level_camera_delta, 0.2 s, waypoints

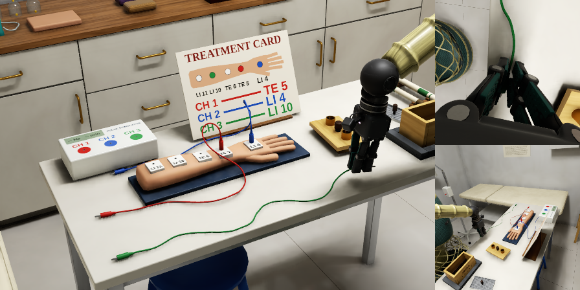R 327 829 1303, -11 99 -3, -27 0 96, 10. Camera 885, -2 51 86, 100 3 0

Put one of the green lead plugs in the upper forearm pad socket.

R454474499497519518490
